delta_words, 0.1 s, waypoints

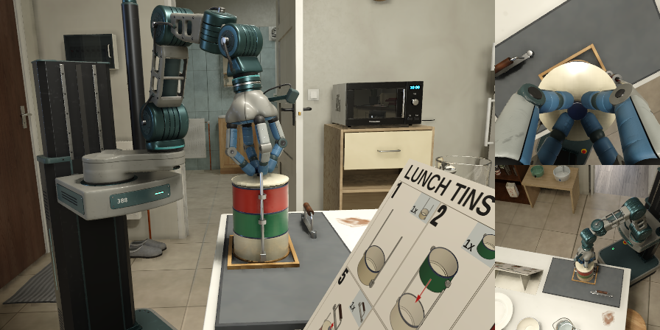R 21 147 783, 13 99 -7, -95 10 -30, 21, tips 0 -20 156, 20 0 156, 0 20 156, -20 0 156. Camera 349, 0 18 98, 100 3 0

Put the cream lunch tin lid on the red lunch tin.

R down 5 tipaway 0 close 15t500508497i488499494m501489495r511498495
